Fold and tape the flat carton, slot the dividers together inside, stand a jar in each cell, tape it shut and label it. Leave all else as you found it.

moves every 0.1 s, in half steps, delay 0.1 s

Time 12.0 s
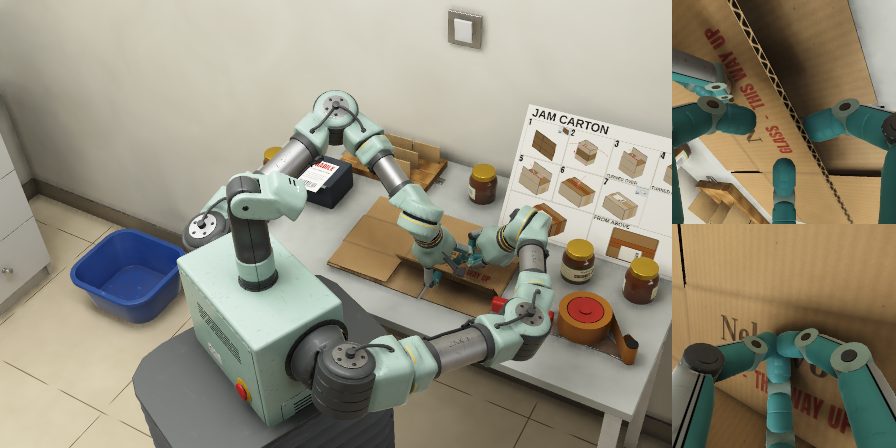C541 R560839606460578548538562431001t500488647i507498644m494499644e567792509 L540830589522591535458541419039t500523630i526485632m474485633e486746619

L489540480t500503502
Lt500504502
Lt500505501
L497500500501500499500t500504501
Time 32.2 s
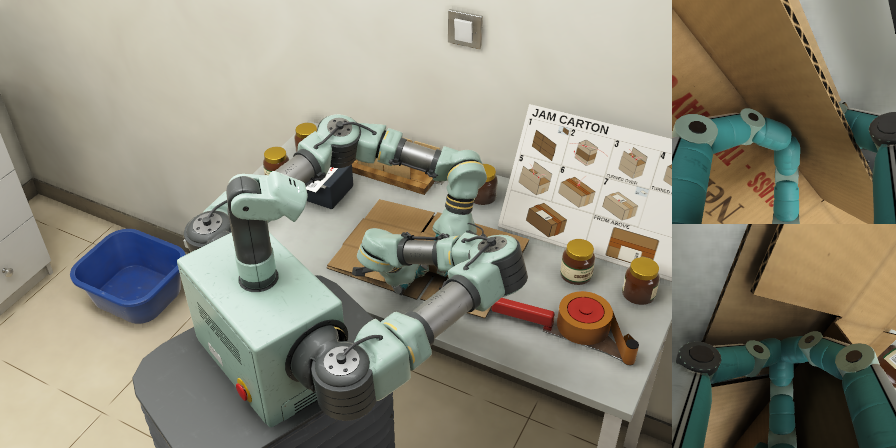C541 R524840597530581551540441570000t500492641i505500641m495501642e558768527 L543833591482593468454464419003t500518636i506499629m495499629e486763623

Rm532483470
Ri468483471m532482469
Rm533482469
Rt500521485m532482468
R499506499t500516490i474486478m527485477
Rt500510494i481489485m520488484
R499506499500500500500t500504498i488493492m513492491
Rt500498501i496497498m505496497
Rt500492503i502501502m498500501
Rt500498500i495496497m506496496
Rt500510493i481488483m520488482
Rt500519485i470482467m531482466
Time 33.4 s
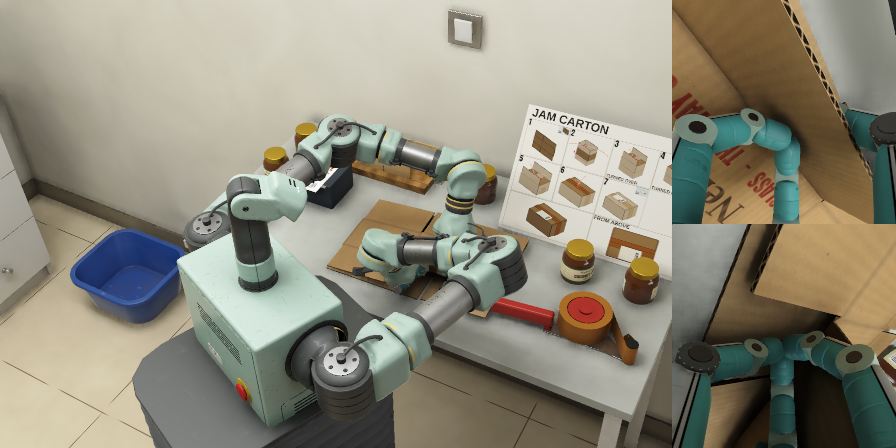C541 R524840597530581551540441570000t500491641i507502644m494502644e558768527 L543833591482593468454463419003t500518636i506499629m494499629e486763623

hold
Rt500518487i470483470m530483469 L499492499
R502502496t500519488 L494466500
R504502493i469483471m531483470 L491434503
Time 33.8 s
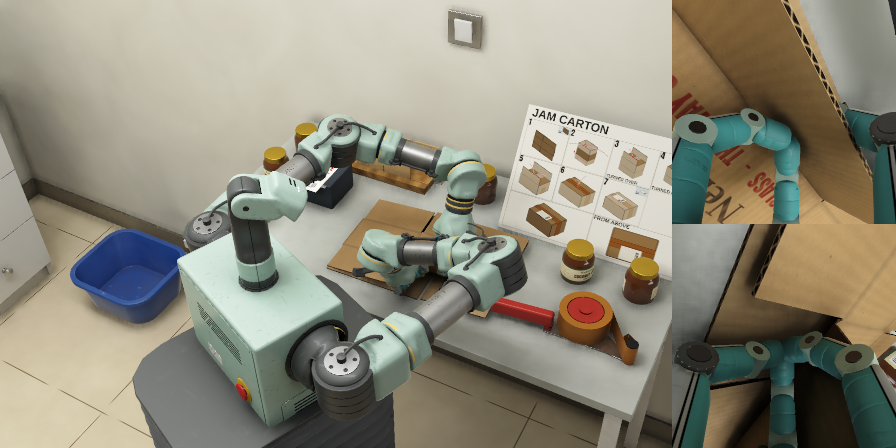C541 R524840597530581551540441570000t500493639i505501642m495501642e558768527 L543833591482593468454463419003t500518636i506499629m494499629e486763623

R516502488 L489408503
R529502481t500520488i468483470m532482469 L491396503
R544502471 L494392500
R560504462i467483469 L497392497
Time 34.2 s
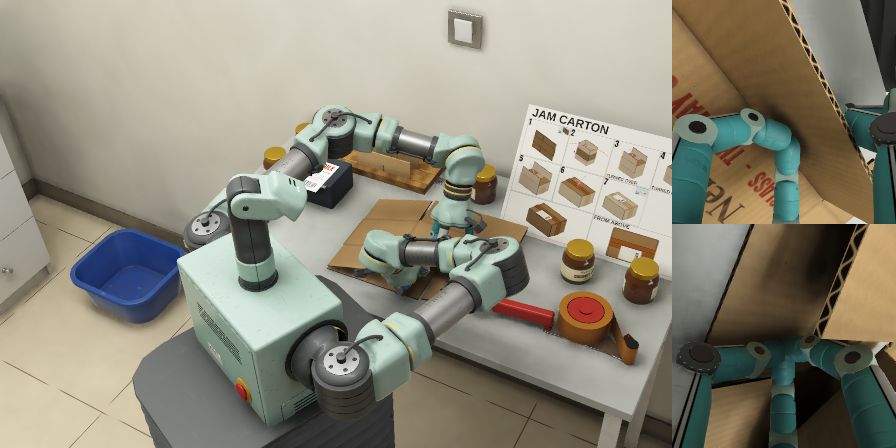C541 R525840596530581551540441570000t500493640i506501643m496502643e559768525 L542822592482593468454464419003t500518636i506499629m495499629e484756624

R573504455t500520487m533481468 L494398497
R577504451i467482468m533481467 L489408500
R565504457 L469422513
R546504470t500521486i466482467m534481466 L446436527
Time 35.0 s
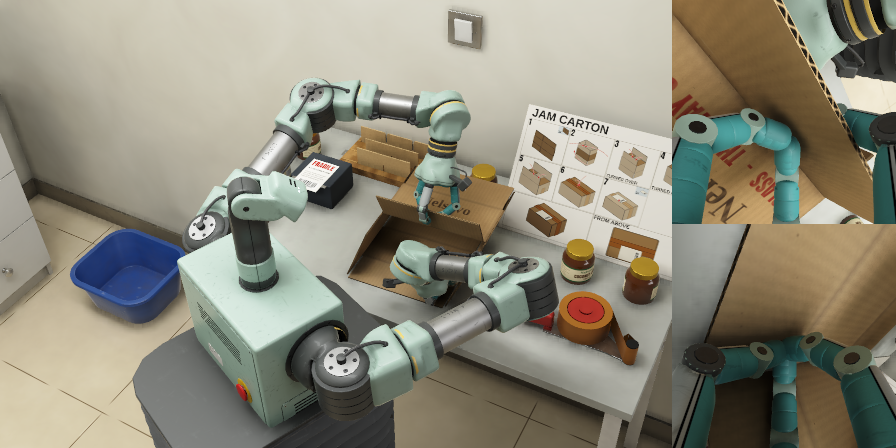C541 R540840587529581551540441570000t500494641i506502644m496503644e569767511 L532798597482593468454463419003t500518636i506500629m495500629e473741628

L407510553
R502500490 L411520552
R488480464494502506500e510490479 L433524542i478509480
R474458436487502510500e515466469 L458524529m522509479
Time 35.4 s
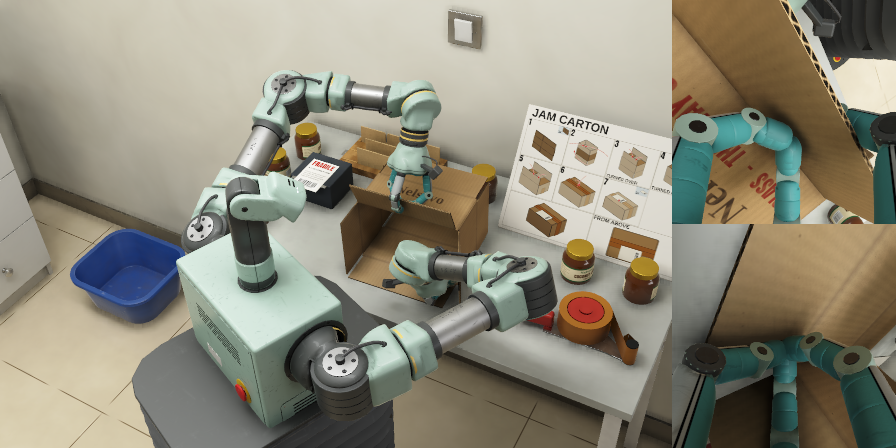C541 R540840587530581551540441570000t500494641i506502644m496503645e569767511 L518796604482593468454463419004t500518636i506501628m494500629e459741635

R469436407481500512500 L478520515
R474424392477504517500 L489516505501502501500m523509480
R495424388474520522500t500518487i468483470m532482468 L491514503
R518424394475540529500t500513491i474486478m526486477 L491514503
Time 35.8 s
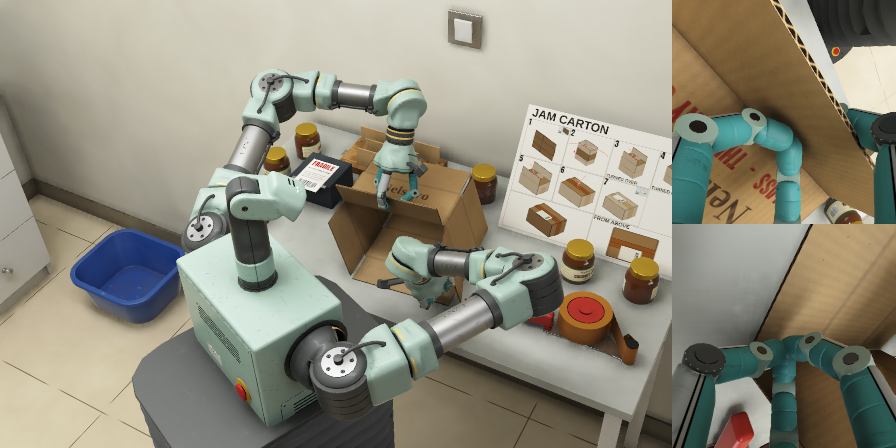C541 R536833576526586544543449574000t500494641i506502644m496502645e571760506 L513798608482593468454463419004t500518636i505501628m494501628e454742637

R547422405475564535500t500507495i481489485m519490484 L493514501500502500500
R570420414475580538500t500501499i488494492m512494492 L494514503
R582418418474590539500t500495502i497498498m504499498 L494514503
R588418421474592542500t500493503i500501500m500501500 L494514503500500500500
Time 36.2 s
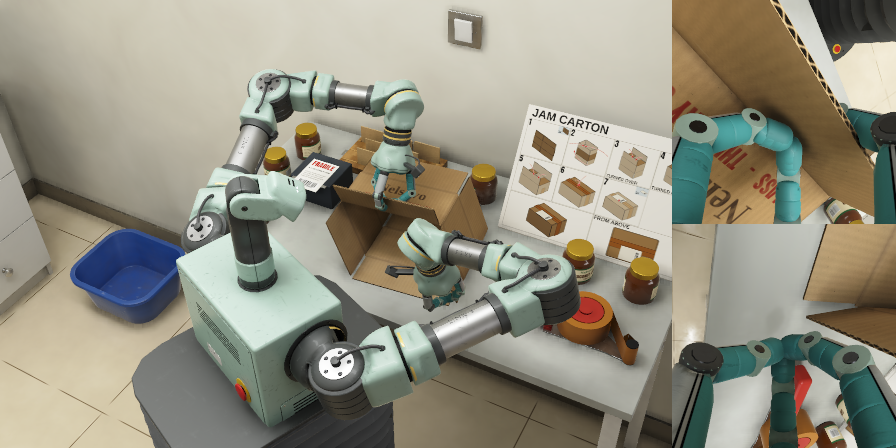C541 R541822560521594526569467564000t500492642i506501644m495502645e574752494 L512799609482593469454464419004t500518636i505501628m494500628e452742638

R589418423474594542500t500494502i500501500 L494514503
R589420423477592539500 L493516504501500499500
R589426425484580529500t500496501i504503501m496504501 L487520507503502500500
R591434427491568517500t500490502i513508502m487509502 L480524511504502499500
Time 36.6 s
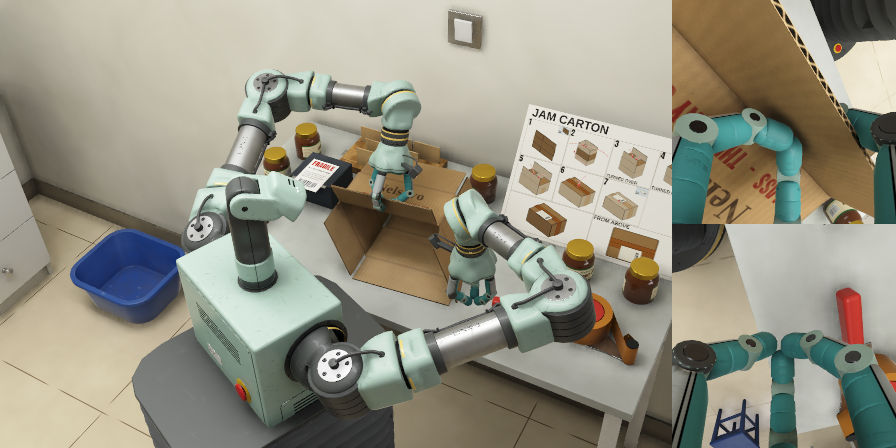C541 R555810548507600505597492525004t500485645i508502645m494502645e576747479 L510799609483594469454465419004t500519636i505501628m494501628e451742638

R591442430496556507500t500487502i518511502m481512502 L476530515506502497500
R592444431499552501500t500489501i515510501m483510501 L473532518506500497500
R592446431500548500500m490506500 L474536519506500497500
R592446431500548500500t500498500 L474532516506500497500
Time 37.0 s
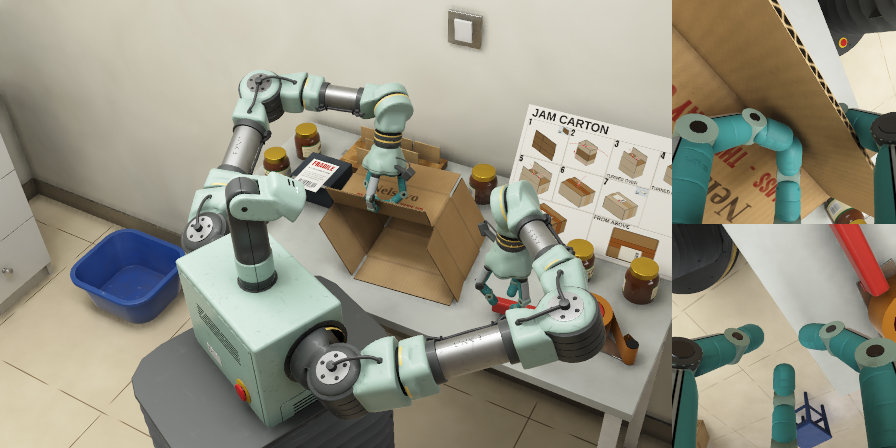C541 R569801537500600500600500491035t500473646i522511647m479513647e576743467 L507802611485595472453468418004t500518636i505500628m494500629e447743640

R591446430500548500500i501501500 L471530514506502497500
R585448432499546499500 L473528512506502497500
R562460449499534499500t500501500i499500500 L479522509
R536476471m501499500 L489514505501500499500
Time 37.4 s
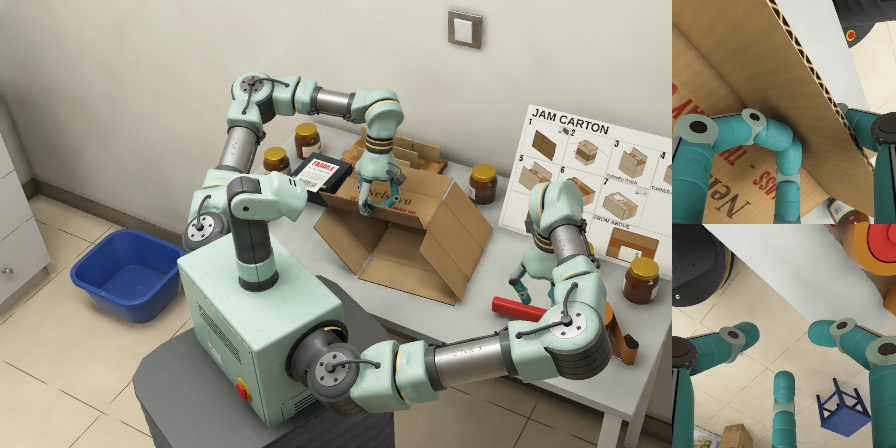C541 R583793526500600500594500466043t500471647i526514647m475515647e574740456 L503806614486596476452472417004t500518636i505500629m494500629e442745642

hold
Ri499500500
hold
hold
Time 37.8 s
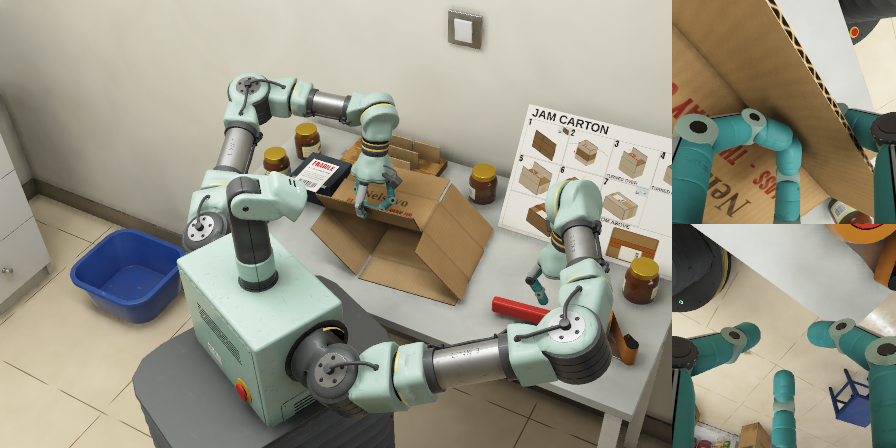C541 R588790523500600500591500458041t500472646i525514647m475514647e573739454 L502808615487596477452473416004t500518636i505500629m494500629e440746642

R499492484500512500500 L529476481506502497500
R501488469500522500500 L559452463510502493500
R504482455500532500500 L590436444510502493500
R505482448501536499500 L600436434507500496500m523510479
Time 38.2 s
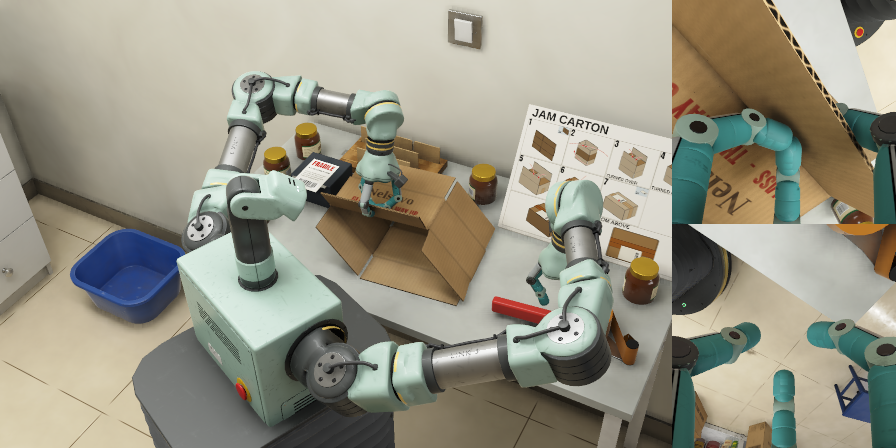C541 R588789521500600500588500452040t500472646i525514647m476514647e573739453 L506804612489597480451477416004t500518636i505500629m494500629e443744641

R505480448500538500500 L602436433
R504480449500538500500 L592430437499500501500
R502480451500538500500 L566410456494500503500
R501480449500536500500 L539390477491500503500
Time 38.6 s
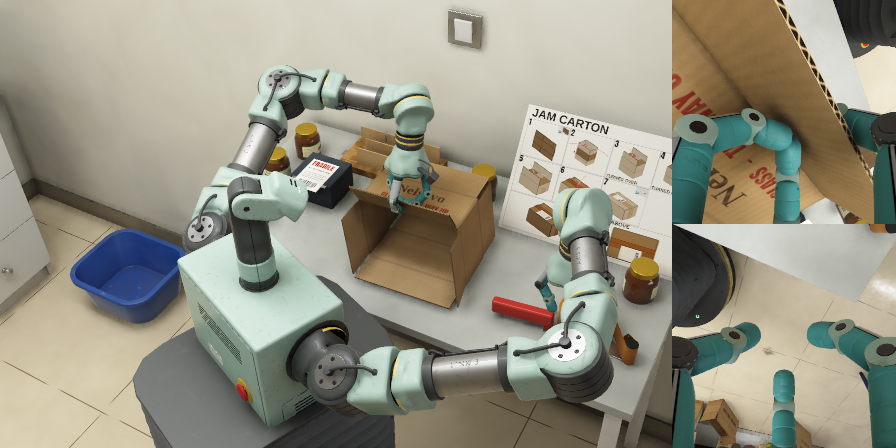C541 R589786512500600500576500436040t500472646i525514647m476514647e572739446 L522794603489598482451479415003t500518636i505500629m494500629e459738634

R501480449500536500500 L517372495490500504500i478510479
R500480450500536500500 L507362502489500505500t500477480m523510478
R502480451500538500500 L503360503489500505500
R502480451500538500500 L506366497489498505500
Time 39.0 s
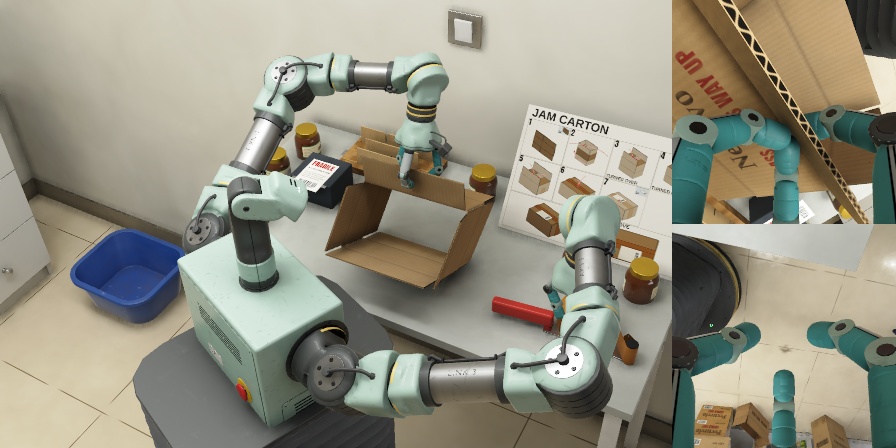C541 R590784505500600500562500422040t500472646i525514647m476514647e570739439 L526775601487597477452474416001t500515634i505499630m495499630e464728627

R504480449500538500500 L512382483489488505500t500481483i478511477m523512476
R502480451500536500500 L522402465490476504500t500482484i478512476
R502480451500536500500 L532430444493456501500
R502480451500536500500 L541452424496440501500
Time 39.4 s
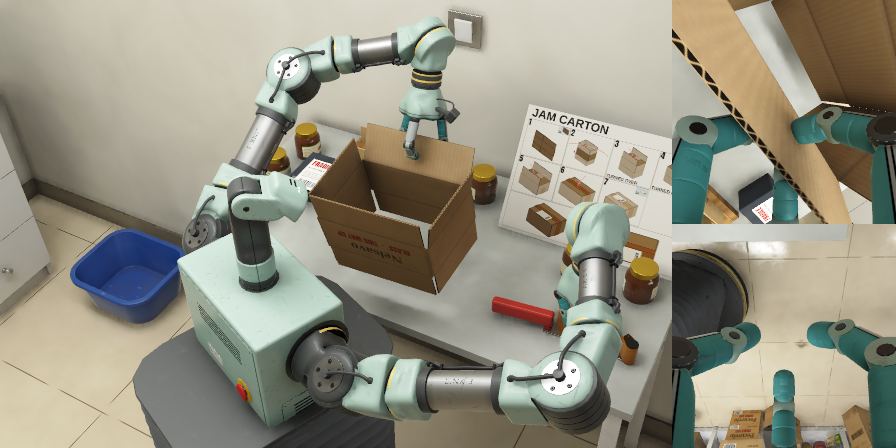C541 R591781497500600500545500411040t500472646i525514647m476514647e568739433 L529757598486595471458468415000t500514633i505498631m495498631e467718618

R502480451500538500500 L547470410496430501500
R502480451500538500500 L552480401494424500500
R502480451499538499500 L556484396494422500500e527502482
R504478452499538499500 L556486394494420497500
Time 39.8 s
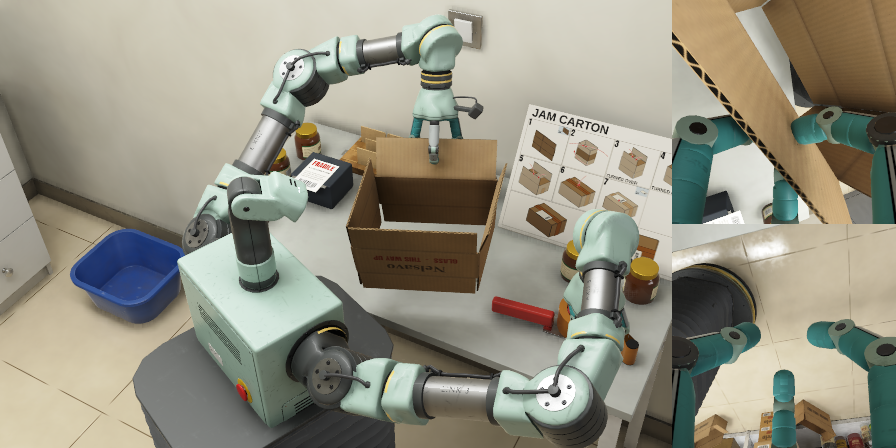C541 R592778489500600501527501404040t500472646i525514647m476514647e565740427 L537753585497594467491466406000t500514632i505498631m495498631e471718615

R501478452500536500500 L556486394494420497500
R502480451500536500500 L555486392494422497500
R501480452500536500500 L556486394493422498500
R502480453500536500500 L554486398494426500500
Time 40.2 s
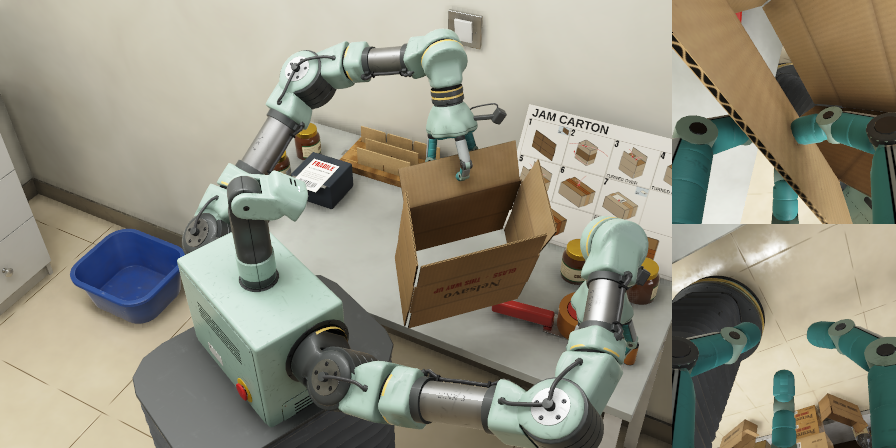C541 R593776481500600501507501400040t500472646i525514647m476514647e563740422 L547751568513594467530465411000t500514632i505498631m495498631e475717611

R501484466500526500500 L538488424494444500500
L519492457
hold
hold
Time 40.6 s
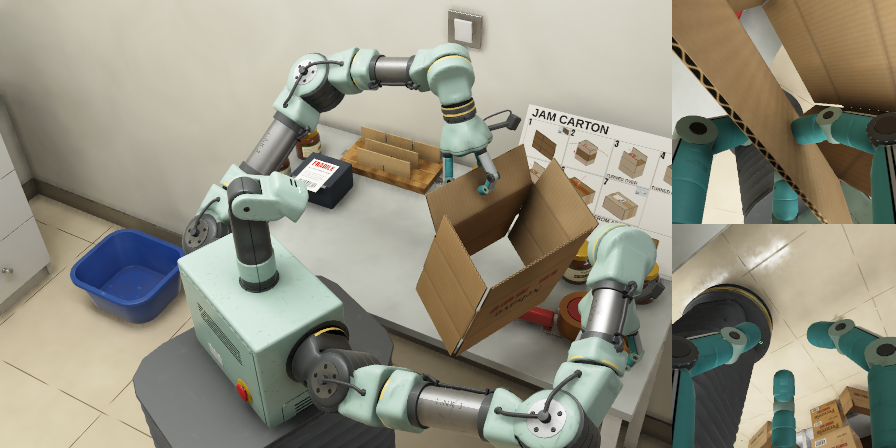C541 R593774476500600501493501400040t500472646i525514647m476514647e561740419 L553750557521593470553463424000t500514632i505498631m495498631e479714604

L497496503499498499500
hold
hold
hold
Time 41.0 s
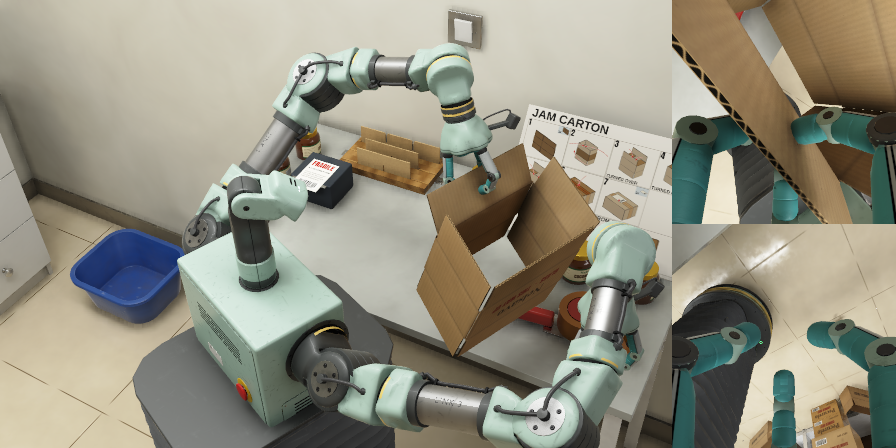C541 R593774476500600500493500400040t500472646i525514647m476514647e560740419 L554750557522593470554463425000t500514632i505498631m495498631e479714604

L496498498
hold
R496496501
hold
hold
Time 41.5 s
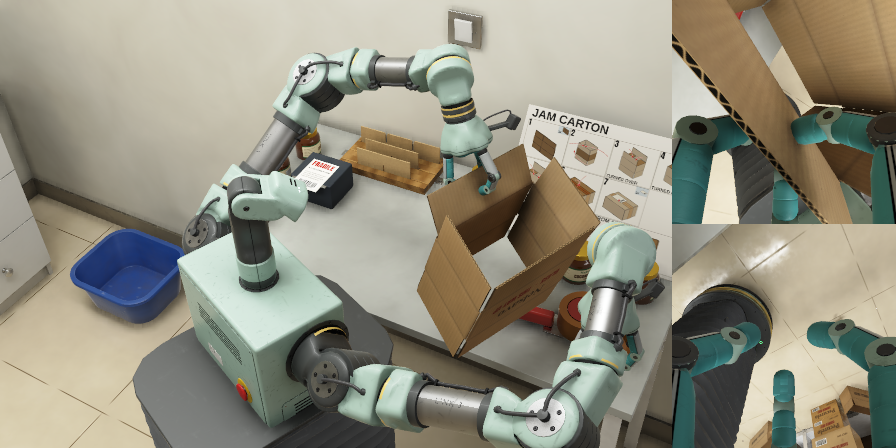C541 R593774476500600501493501400040t500472646i525514647m476514647e560740419 L554750557522593470554463425000t500514632i505498631m495498631e479714604

R496496498 B501501504
B505503515
R496496501 B510506532
L497498508 B515509549
R498496510497500500500 B518512561
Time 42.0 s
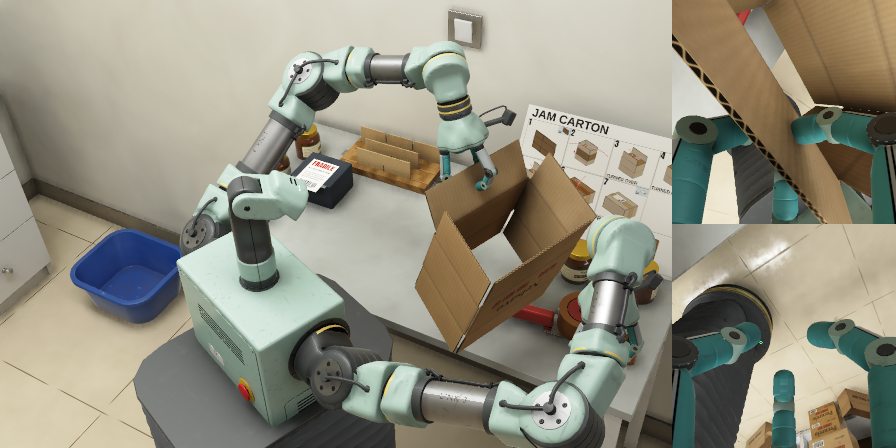C541 R596774486500600501499501400040t500472646i525514647m476514647e569740432 L551749564524593472559463428000t500514632i505498631m495498631e473715610

B521515569
B522516573
B521515571
B519513564
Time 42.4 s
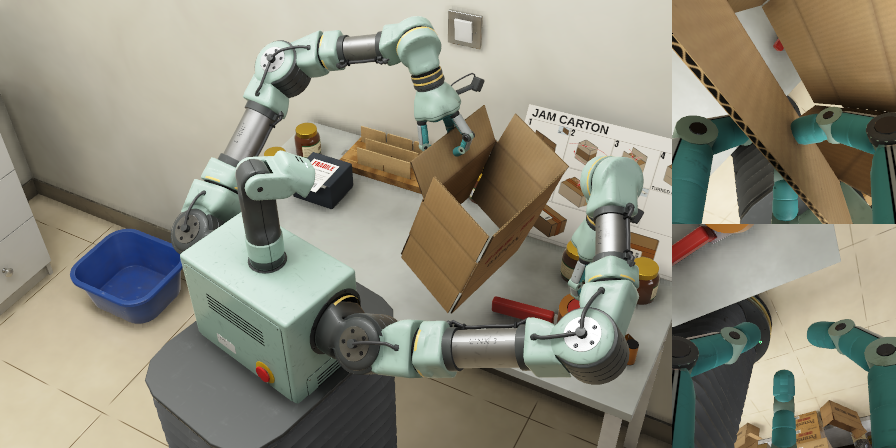C541 R600774522500600500516500401040t500472646i525514647m476514647e581740459 L543750591528593476570463439000t500514632i505498631m495498631e459715620

B516511553
B511508540
R499498496 B506504523
hold
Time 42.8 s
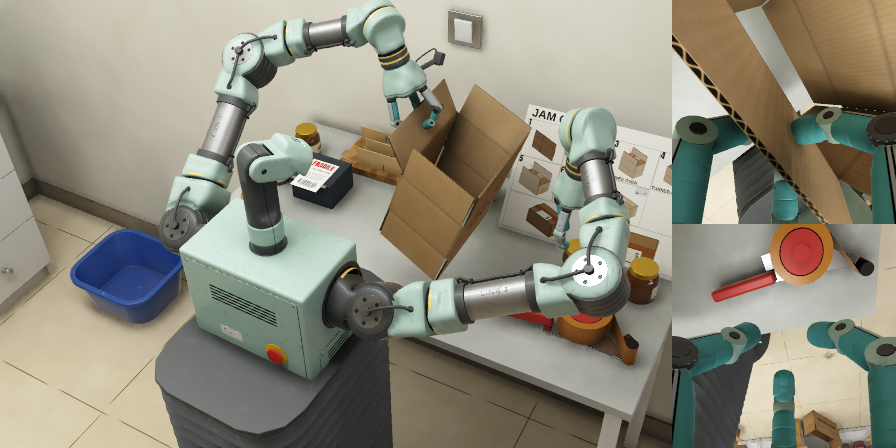C541 R598773553500600500532500405040t500472646i525514647m476514647e589740487 L530750613532593480579463451000t500514632i505498631m495498631e444714628

hold
hold
hold
hold
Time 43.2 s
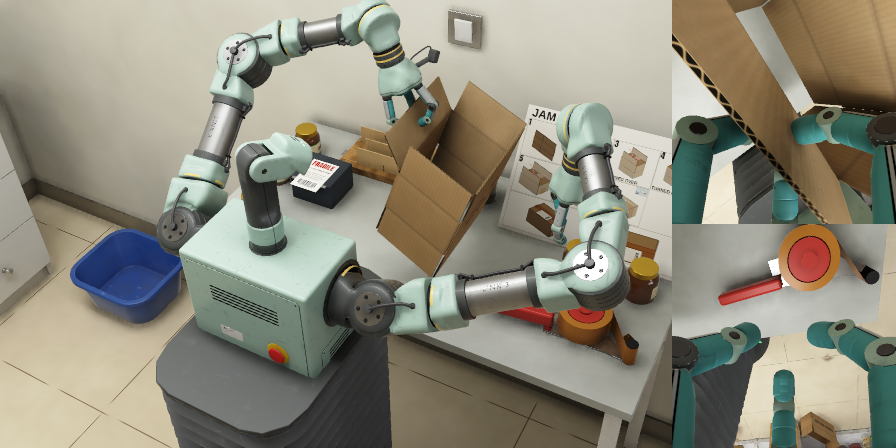C541 R597773554500600500533500406040t500472646i525514647m476514647e590740489 L529749613532593481579463452000t500514632i505498631m495498631e442714628

hold
hold
hold
hold
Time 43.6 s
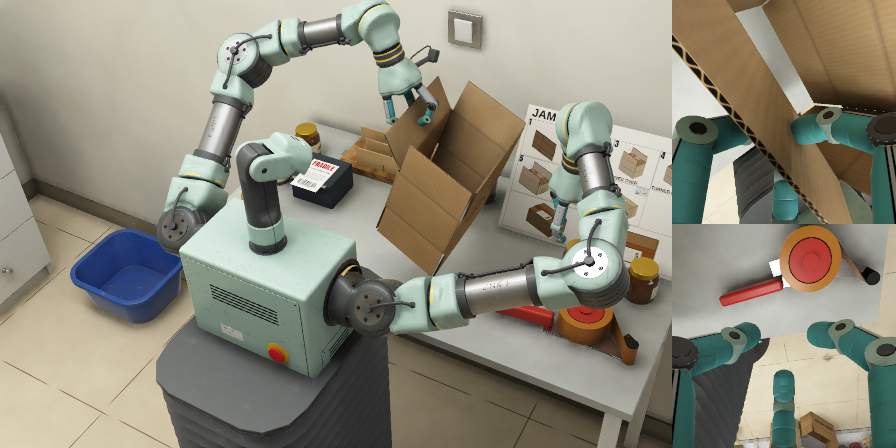C541 R597773556500600500533500406040t500472646i525514647m476514647e590740490 L529750614532593481580463452000t500514632i505498631m495498631e442714628

L513532488
L529568478
L542600468
L543606467499502499500
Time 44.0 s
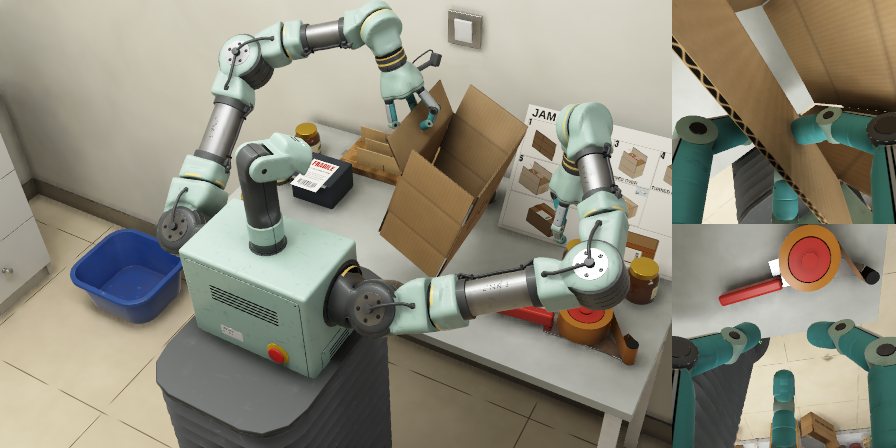C541 R597773555500600500533500406040t500472646i525514647m476514647e590740490 L531753613532593481580463452000t500514632i505498631m495498631e444716629

L525596476497502494500
L500580492495502491500
L473564509495500489500
L457552522493500487500
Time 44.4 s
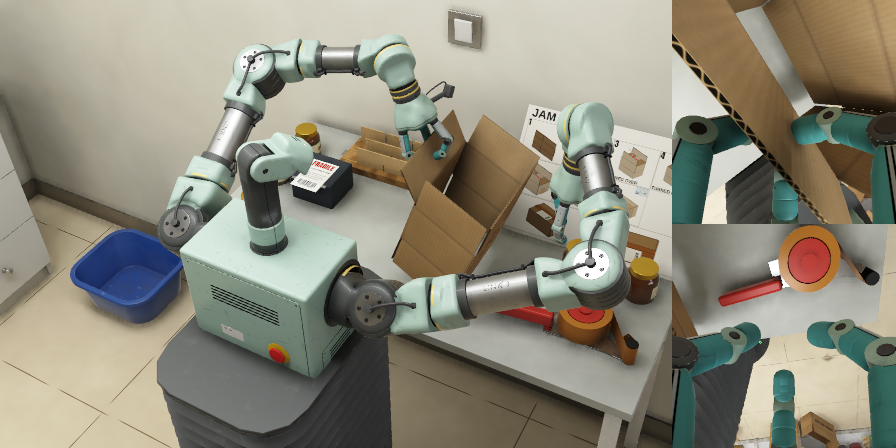C541 R598774555500600500533500406040t500472646i525514647m476514647e590740490 L537769609533592480579461452000t500514632i505498631m495498631e448724633

L447542529492500486500
L443534533490500484500
L438528534489500483500
L437524535489500483500
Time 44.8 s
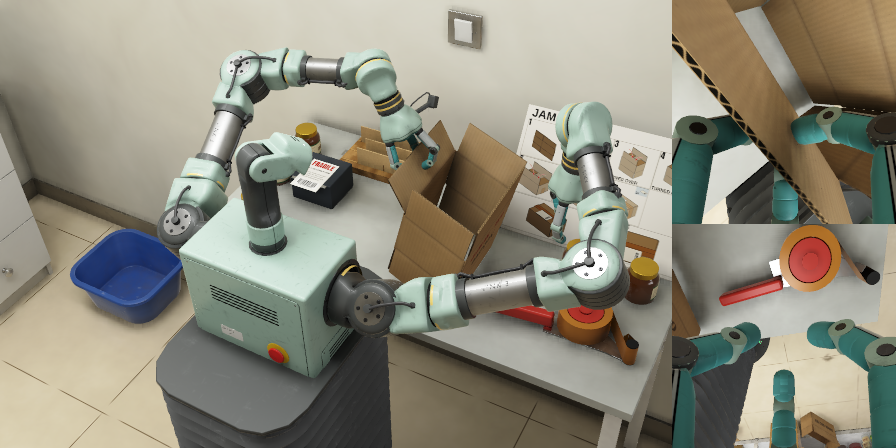C541 R597773555500600500533500406040t500472646i525514647m476514647e590740490 L530777613539589476576454453000t500514632i505498631m495498631e438732641

L437522535489500483500
L437524535489500483500
L438528534489500483500
L438532534488500484500
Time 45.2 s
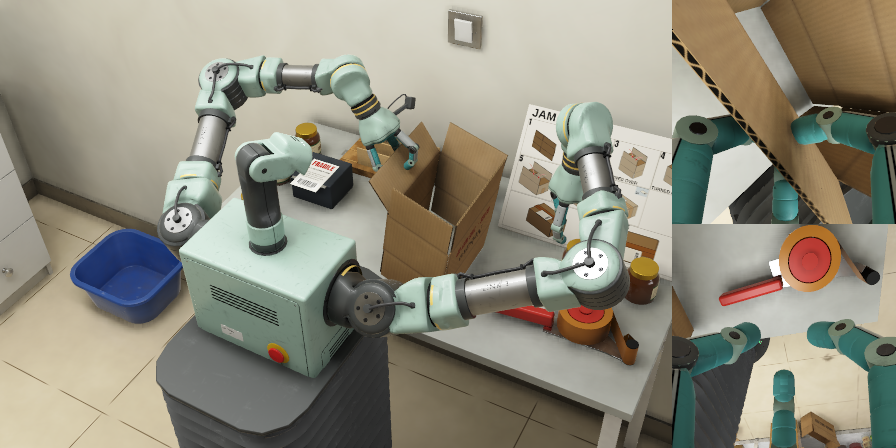C541 R597773555500600500533500406040t500472646i525514647m476514647e590740490 L521781618547583472571445456000t500514632i505498631m495498631e424740648

L440536533490500484500
L440536533490500484500
L441536531490500484500
L444534531490500484500
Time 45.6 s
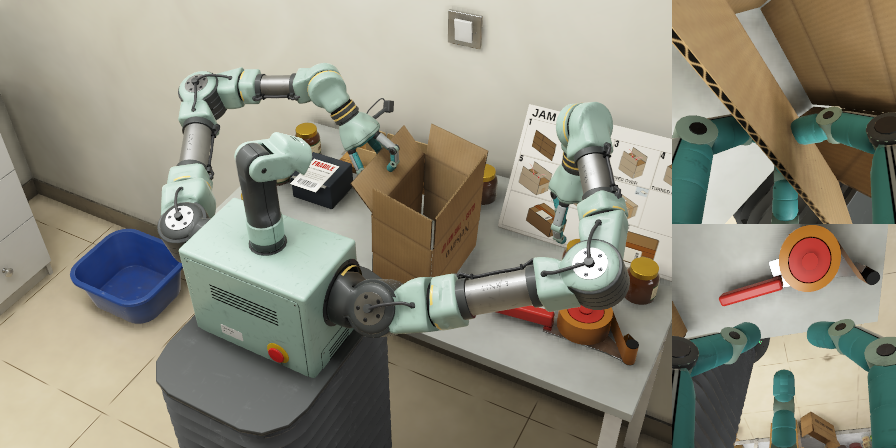C541 R597773555500600500533500406040t500472646i525514647m476514647e590740490 L512787623554578467566437460000t500514632i505498631m495498631e411749651

L459526523492500489500
hold
hold
hold
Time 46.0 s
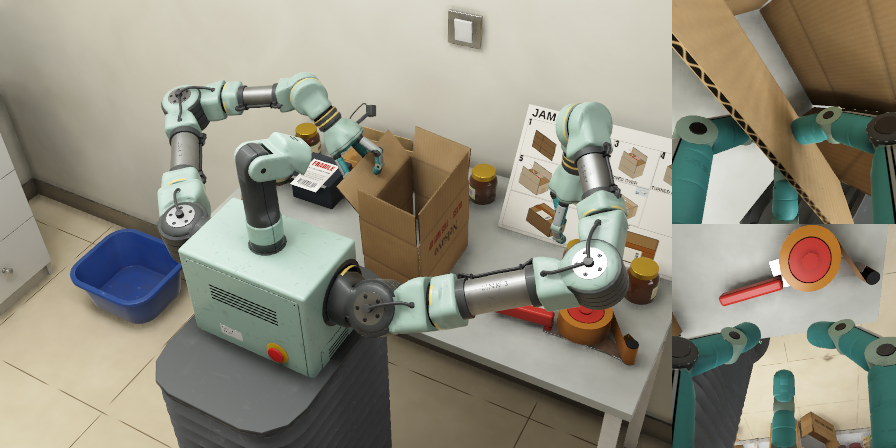C541 R597773555500600500533500406040t500472646i525514647m476514647e590740490 L506791627559572464562431463000t500514632i505498631m495498631e401757652

hold
hold
Lt500485488i480510480m520510479
Lt500492497i487506491m514507491
Lt500514513i509493514m491493514
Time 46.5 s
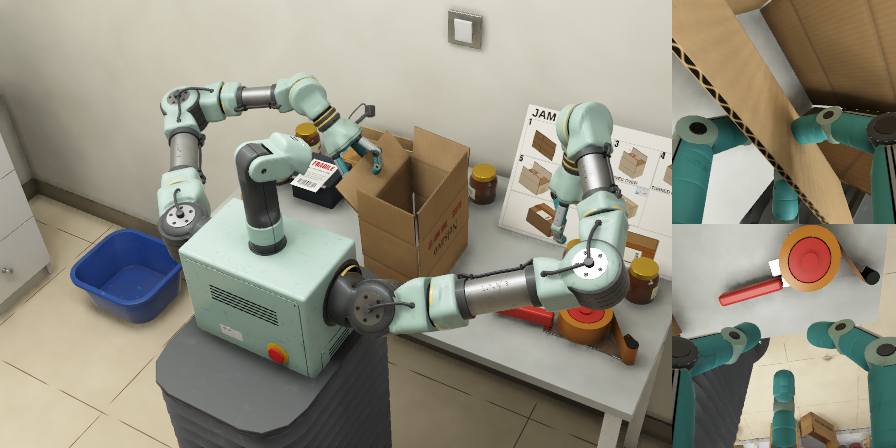C541 R597773555500600500533500406040t500472646i525514647m476514647e590740490 L505791628559572464562431463000t500514632i505498631m495498631e400758652

Lt500547518i542474521m458474521
Lt500562513i558465516m442465516
Lt500552502i550471505m450470505
Lt500529496i530482496m469482496
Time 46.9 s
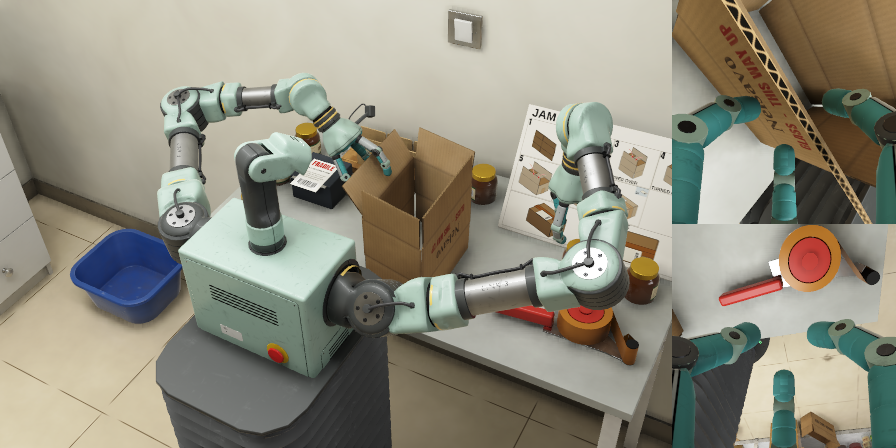C541 R597774555500600500533500406040t500472646i525514647m476514647e590740490 L505791628559572464562431463075t500553651i536479652m464479652e400758652

Lt500511497i517490495m483490495
hold
R494496506 L495496491503500503500
R491490537501506501500 L482494459510498519500m498499499
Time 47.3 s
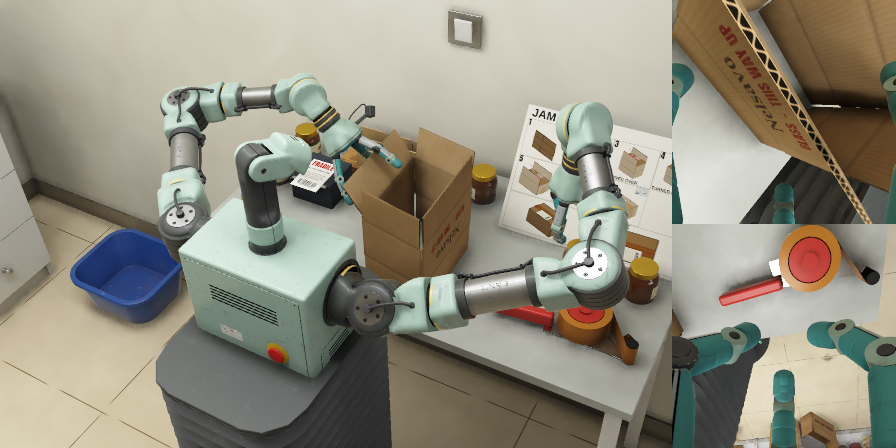C541 R597773555500600500533500406040t500472646i525514647m476514647e590740490 L505791628559572464562430463142t500581647i569460647m431460648e400758652

R482482573504514502500 L468488423519496537500e538410485
R477474603506520503500 L458476413526492553500
R474472617507522504500 L452466427531486561500
R472472621507522504500 L452454449533482563500
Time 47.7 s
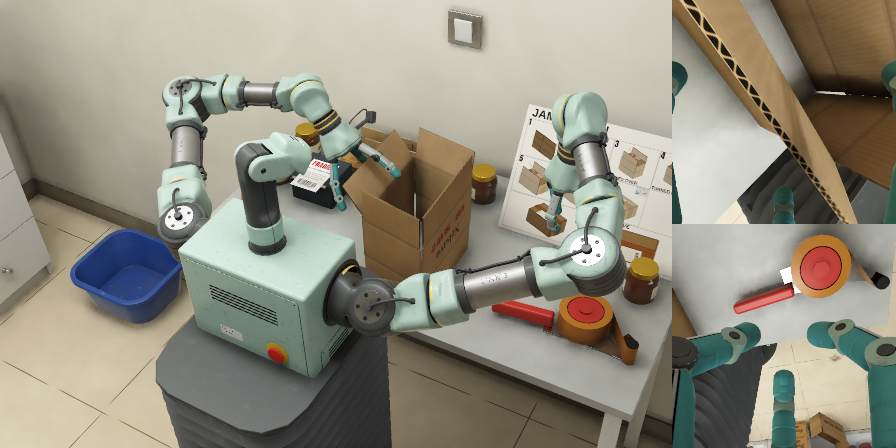C541 R595772564500600501528501404040t500472646i525514647m476514647e590738497 L502790619549582470571443459142t500582647i571459647m429459647e404748651

R471472622508522506500 L455440465530478563500t500496500i497502500m503502500
R471472622510522504500 L464420468526460559500t500488500i490506500m510506500
R471470622510522504500 L475402466519440551500i490506500
R469472621508522503500 L485400456513418543500t500490499i491505499m509505499
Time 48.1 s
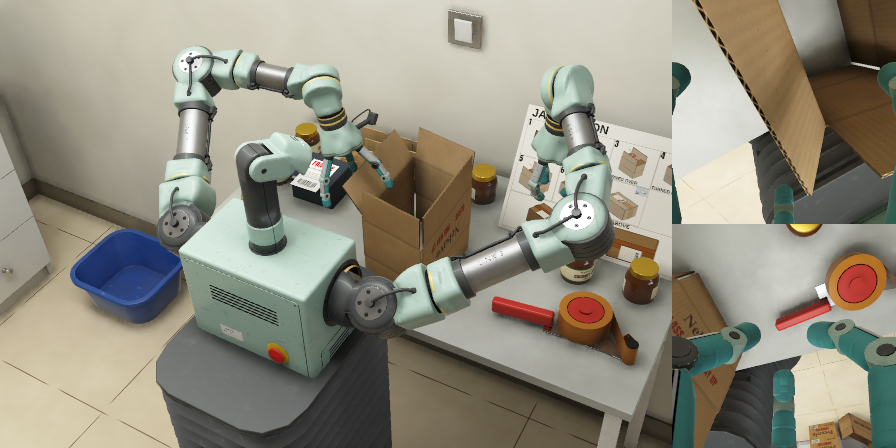C541 R592768583497600505516505401040t500472646i525514647m476514647e588734514 L495783613521597488590477462138t500577647i567462647m433461647e416726642

R466474618507522504500 L497410448508400531500t500494499i492504499m508504499
R457476614507522504500 L507434441503384514500t500494500i496502500m503502500e541428433
R447482609508522503500 L514454437501370499500t500498500i499501500
R433486600508524503500 L520472434500362489500t500495502i487508501m513508501
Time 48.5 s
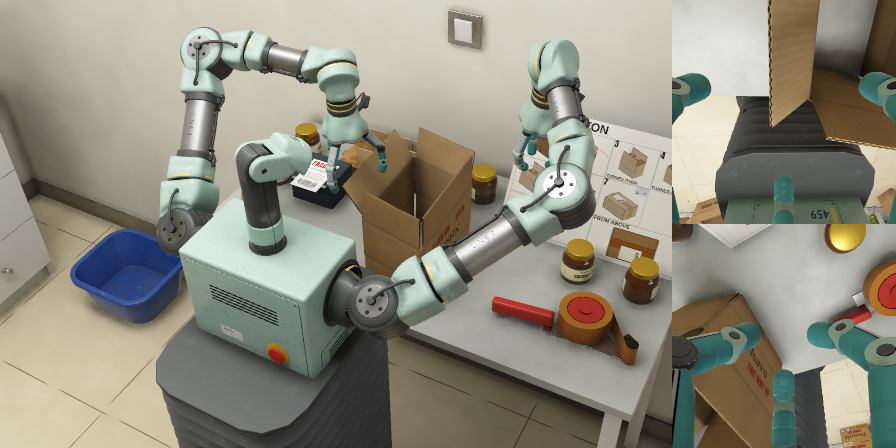C541 R587764601495599509504509401040t500472646i525514647m476514647e584731531 L493769606504600499600496509114t500566646i556468646m444467646e425710630

R422492592510524502500 L521484433499356484500t500502500i499501500m502501500
R409496582510524502500 L524490430499354482500t500496500i493504500m506504500
R401502576510522502500 L527492430498354480500t500500499i505497499m495497499
R394504574508522503500 L526492428498354480500
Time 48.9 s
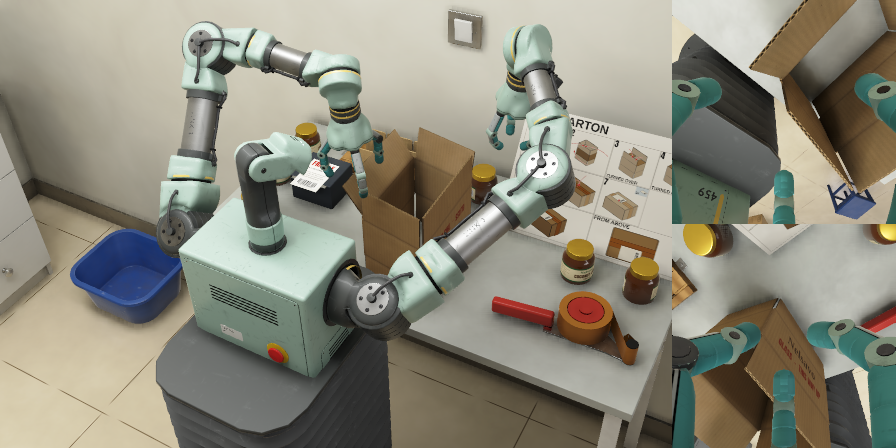C541 R577763617496599514491514401040t500472646i525514647m476514647e578731543 L497766596509600505567491574105t500564647i551471647m449470647e428703622

R391506571508522503500 L527492430498354480500
R390504573508522503500 L525492431499354482500e543452412
R395504567508522503500 L525492434499362482500
R421502548e468516556 L519494451500398486500
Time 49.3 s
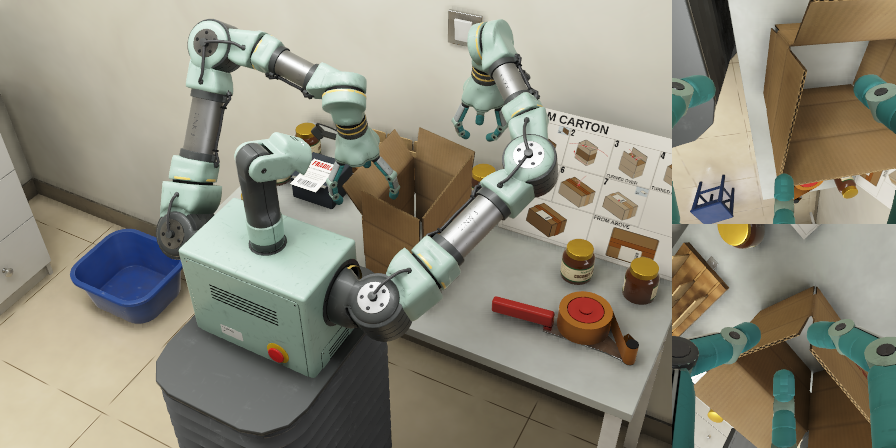C541 R561764628496598519479518404040t500472646i525514647m476514647e573732553 L502765586512598513495488599110t500563647i554469646m445469646e434696611

R453500526 L511496471500440492500
R480500511 L502498487499474496500
hold
L497498500
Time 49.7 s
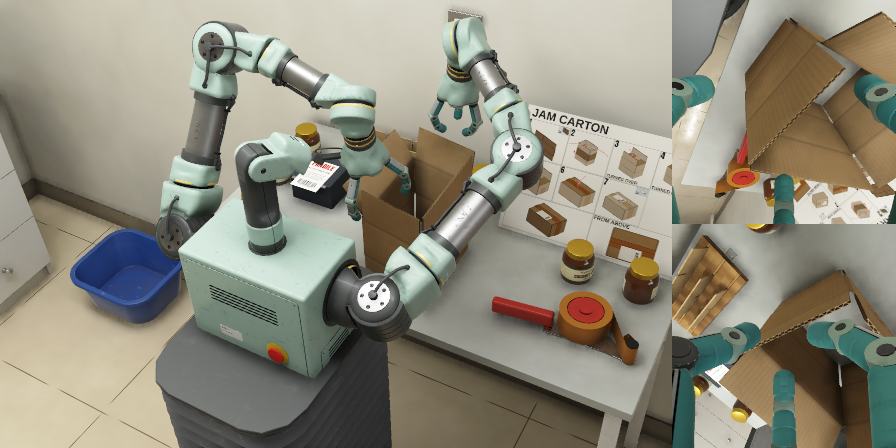C541 R551764635497598522473520406040t500472646i525514647m476514647e569734559 L504764580511598518453489587110t500563647i554469646m445469646e438691602

hold
R493498498 L497500494501500499500
R479510509 L496510467506500497500
R463526522 L498526441509498495500
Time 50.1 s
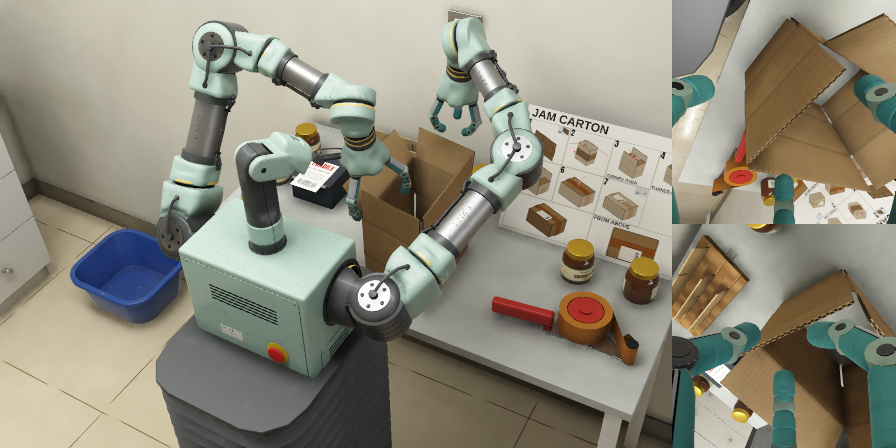C541 R551764635497598522473520406040t500472646i525514647m476514647e569734560 L504764580511598518451490587110t500563647i554469646m445469646e437691602

R454544527 L499544429511498495500
R456558523 L500560436509498495500
R469570513 L502576462
R477576502 L506586486
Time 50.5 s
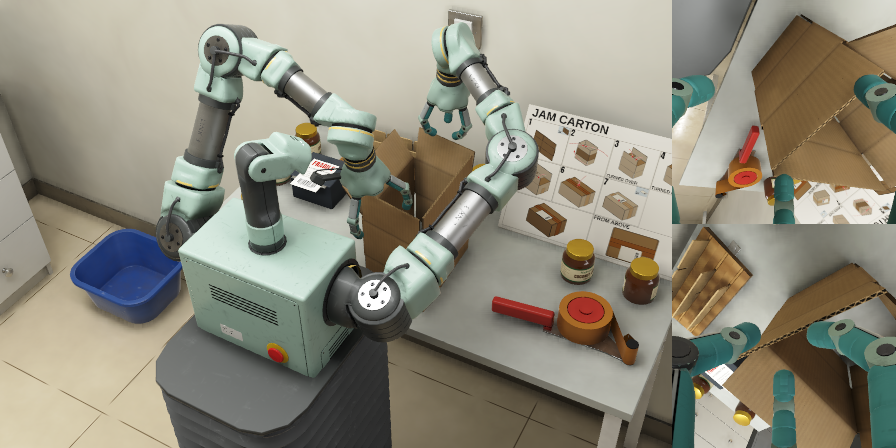C541 R545770638497598522473520406040t500472646i525514647m476514647e568738564 L505770571513596523450487586110t500563647i554469646m445469646e442690595

R479560484 L512568513
R472548465i502508504m502499500 L519540534
R468518453497500503500t500501500i502505502m501500500 L526516547
R464498443491500503500i499501500m502499499 L527502551497500500500
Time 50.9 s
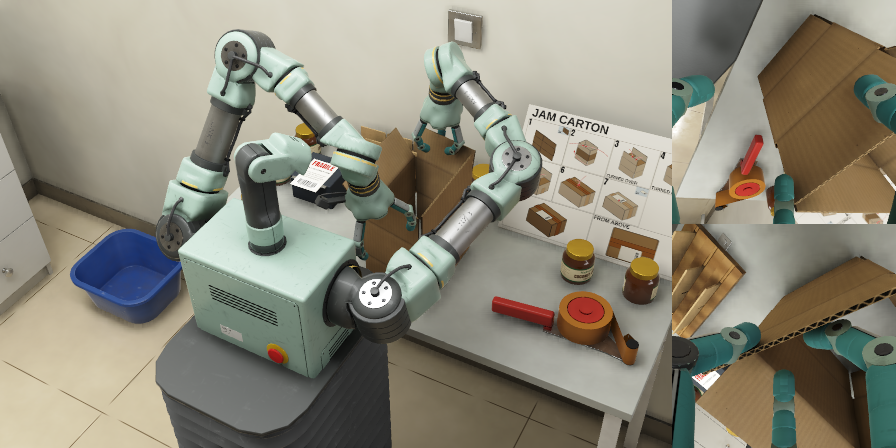C541 R542780637497598522473520406039t500472647i524513647m476514647e572745563 L507782572514596523450486586110t500563647i554469646m445468646e449694597

R460496438484500507500t500502500m501500500 L527504551496500501500m500501500
R462502443479500509500i499499499m502499499 L527510551494500503500
R463512447474500511500t500507497i493496497m507496497 L527520551493500504500
R467522451471498511500t500514495i486492494m514492494 L527528549493500504500m498503500
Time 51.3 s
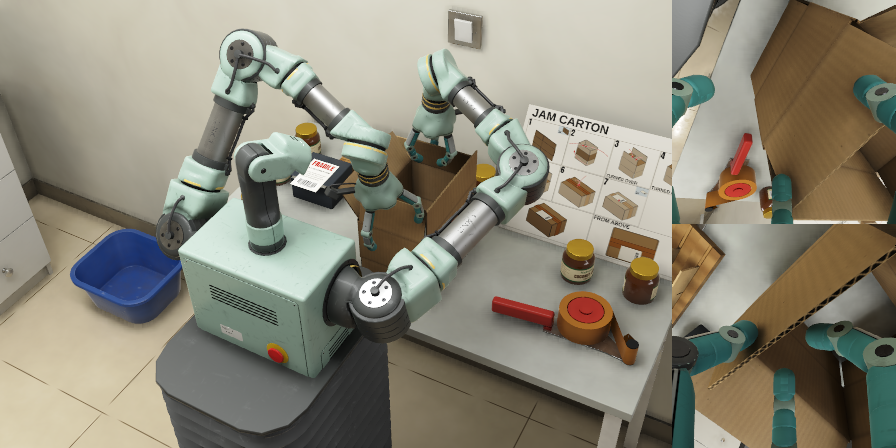C541 R537780629495599516472514405040t500469648i523514646m477513647e573744561 L511782578513597522450488586109t500563647i554469646m447467646e450696601

R468534455470498509500t500521492i480488490m519488490 L525538546490500507500
R473544460469498505500t500517494i487492494m513492494 L520544539489500508500
R477552470467498504500t500498501i511506505m488506505 L515550530484500510500m497504501
R483560483466498499500t500491505m484510508 L509556521483500511500
